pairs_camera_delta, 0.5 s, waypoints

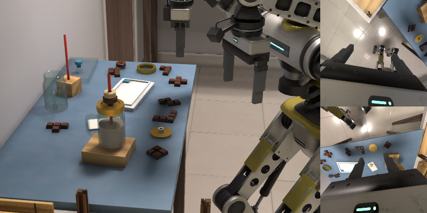R 54 -155 1376, 0 89 45, -7 45 -89, 56. L 175 -43 1112, 0 89 45, -38 -42 82, 110. Base. Camera 762, 0 -89 -45

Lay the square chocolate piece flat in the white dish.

R: position x=-60 y=+90 z=-44 rotation rx=-0.3 ry=+14.3 rz=+7.7 grip=+1 | L: position x=+0 y=+0 z=+1 rotation rx=+0.0 ry=+0.0 rz=-0.1 | base forward=+0 left=+0 turn_left=+0.0
